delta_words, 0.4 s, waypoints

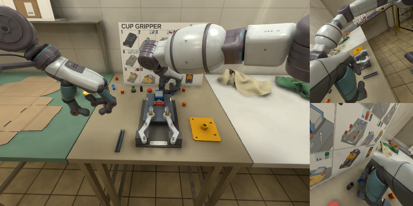R 76 397 617, -2 100 5, 91 0 42, 0, tips 24 44 132, 28 71 134, 9 54 84. L -177 280 322, 0 100 0, -99 0 -15, 12, tips 24 -36 133, 26 -81 135, 9 -55 93. Base. Camera 394, 0 60 80, 100 0 0

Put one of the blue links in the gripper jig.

R up 13t500503499i500497500m500501495 L away 1t500501500i500500500m500500500 B500500500
